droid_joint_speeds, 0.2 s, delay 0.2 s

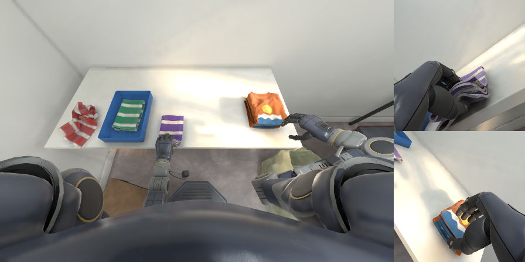R joints 47 17 22 106 60 -115 -67, 359 -388 177, 32 19 -93, 81 46 37, 44, tips 15 17 125, 21 76 125, 4 76 126, -13 77 122, -28 79 109. L joints 20 -43 -18 102 -14 19 0, 371 133 37, 68 1 -73, -73 0 -68, 20, tips 15 -28 125, 21 -65 125, 4 -61 126, -13 -62 122, -28 -65 109. Torso joints 624. Base. Head 0 62. Camera 96 -1 666, 47 0 -88, 0 -100 0

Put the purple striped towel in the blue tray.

[0.00, 0.00, 0.00, 0.00, 0.00, 0.00, 0.00, 0.54, 0.000, 0.000, 0.000, 0.000, 0.000, 0.000, 0.000, 0.000, 0.000, 0.000, 0.000, 0.000, 0.000, 0.000, 0.000, 0.00, 0.01, -0.01, 0.03, 0.00, -0.10, 0.00, 1.00, 0.000, -0.014, -0.004, 0.000, 0.015, 0.000, 0.000, 0.019, -0.004, 0.000, 0.016, 0.000, 0.000, 0.019, 0.000, 0.000, 0.000, 0.000, 0.00, 0.00, 0.00]
